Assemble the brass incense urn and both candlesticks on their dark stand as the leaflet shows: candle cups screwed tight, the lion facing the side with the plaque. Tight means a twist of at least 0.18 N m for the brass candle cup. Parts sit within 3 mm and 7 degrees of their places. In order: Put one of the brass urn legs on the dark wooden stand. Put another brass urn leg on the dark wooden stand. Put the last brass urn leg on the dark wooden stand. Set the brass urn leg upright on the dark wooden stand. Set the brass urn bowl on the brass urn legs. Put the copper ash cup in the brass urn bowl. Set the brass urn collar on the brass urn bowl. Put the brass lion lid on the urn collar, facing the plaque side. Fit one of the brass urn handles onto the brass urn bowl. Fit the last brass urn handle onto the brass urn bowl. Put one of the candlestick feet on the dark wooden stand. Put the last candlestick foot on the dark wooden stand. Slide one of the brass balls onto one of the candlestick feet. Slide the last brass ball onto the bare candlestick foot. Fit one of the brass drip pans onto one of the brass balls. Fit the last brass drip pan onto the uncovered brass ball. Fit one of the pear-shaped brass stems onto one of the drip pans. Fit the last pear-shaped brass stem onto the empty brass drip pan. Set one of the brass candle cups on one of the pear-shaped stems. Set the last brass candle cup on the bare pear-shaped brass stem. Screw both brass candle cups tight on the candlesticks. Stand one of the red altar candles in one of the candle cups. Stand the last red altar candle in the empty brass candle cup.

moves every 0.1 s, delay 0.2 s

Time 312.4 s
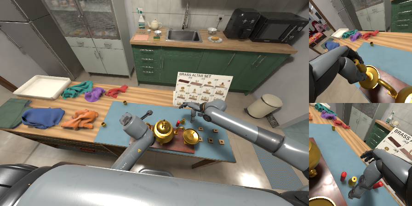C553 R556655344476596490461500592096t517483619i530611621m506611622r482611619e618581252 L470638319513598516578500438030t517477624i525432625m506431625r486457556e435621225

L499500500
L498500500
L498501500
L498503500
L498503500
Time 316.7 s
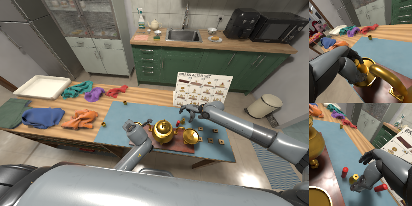C553 R556665344479597486444500583069t517503623i527585624m506592624r487540567e615582258 L469658319512598516578501438034t517480624i526430625m506429625r486457556e431619222

R499506499t500505500m500495500 L500480500t500509500i501489500m500490500r500502506
Rm500499500 L499472499500501501500t500507500r500503506
Rt500509500i500495500m500496500r500501498 L498466500500503501500r500502506e498502506
R500500500t500501500i500499500m500499500r500501500 L495464502499506501500t500497500i500502500m500502500r500501505e494502509
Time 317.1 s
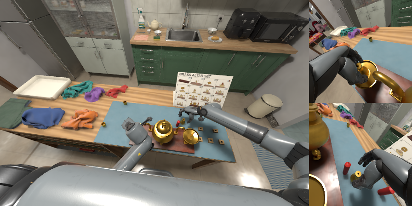C553 R556669344480597485439500579055t517511623i527581624m506584624r487540567e614584260 L468648319512598516578501437052t517488624i527419625m506419625r487459562e432619222

Ri500501500m500498500 L483468506498511501500e485499508
Rr500500501 L469476510497517502500r500500502
L457489514497521503500
L448502516498522504500r500500501
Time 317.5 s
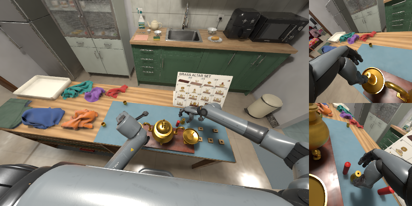C553 R555669344480597485439500579052t517513623i527581624m506582624r487541567e613584260 L461637321512599512566500425047t517485624i526422625m506421625r487460566e425619225

L444511517498523504500
L443515518498523504500e455472492
L444518518499523504500e457469496
L444519518499522504500e460468499
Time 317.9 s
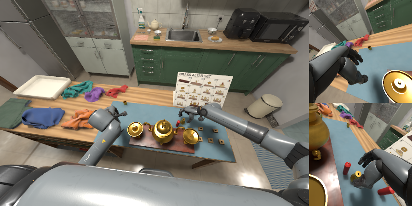C553 R556669344480597485439500579053t517512623i527581624m506582624r487541567e614584260 L435641329509600503532500405046t517484624i526422625m506422625r487460567e406609223

L444519517500522504500
L446518516500522504500
L452516514500519504500
L460512512501515503500
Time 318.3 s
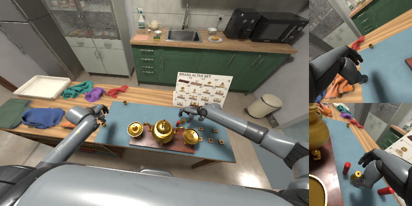C553 R556670344480597485439500579053t517512623i527581624m506581624r487541567e614584260 L412650336503600500499500400046t517484624i526422625m506422625r487460567e390595225

L473508509501510502500
L484505505501506502500
L493502501
hold
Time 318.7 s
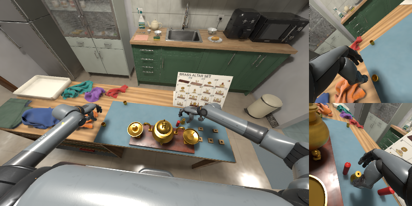C553 R556670344480597485439500579053t517512623i527581624m506581624r487541567e614584260 L402653340500600500485500401046t517484624i526422625m506422625r487460567e383587229

hold
hold
R500503500
R500507500
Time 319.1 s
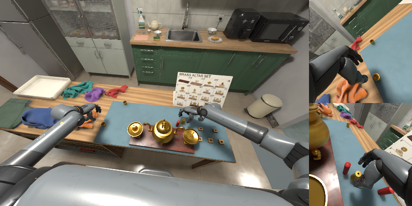C553 R556670344480597485439500579053t517512623i527581624m506581624r487541567e614584260 L401653340500600501485501401046t517484624i526422625m506422625r487460567e383587229

R500513499
R501517499500499499500 L500500500
R501519499
R500518500
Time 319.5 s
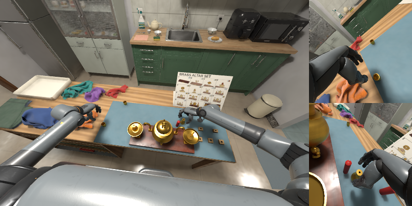C553 R556675344480597484438500579053t517512623i527581624m506581624r487541567e612587261 L401653340500600501485501401046t517484624i526422625m506422625r487460567e383587229

R500518500
R500516499t500503500i500497500m500497500
R500512499t500505500i500495500m500495500
R501507500t500505500m500495500
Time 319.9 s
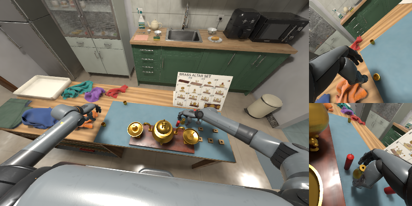C553 R556683344481597484438500579050t517513623i527580624m506580625r487541567e608591262 L401653340500600501485501401046t517484624i526422625m506422625r487460567e383587229

R500503500t500505500i500495500m500495500
R500501500500501500500i500495500m500495500
Rt500503500m500495500
Rt500503500i500496500m500495500
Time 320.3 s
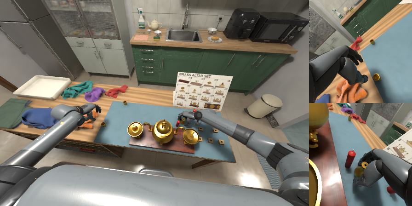C553 R556685344481597484439500579038t517519623i526573624m506573625r487541567e607592262 L401653340500600501485501401046t517484624i526422625m506422625r487460567e383587229

Rt499504500i500496500m500495500
Ri500496500m500500499
Rt500499500i500496500m500501500
Rt500502500i500499500m500498500
Rt501509499i500497499m500494499r500500498
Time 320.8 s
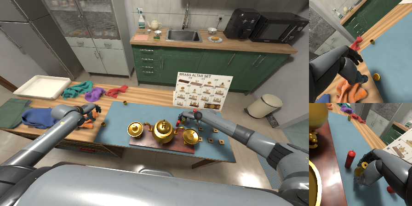C553 R556685344481597484439500579034t517520624i526569625m506572625r487541567e608592262 L401653340500600501485501401046t517484624i526422625m506422625r487460567e383587229

Rt501510498i500496499r500500497
Rt501511498i500495499m500494498
Rr500500497
Rm500494498r500500497
Rr500500497
Rr500500497
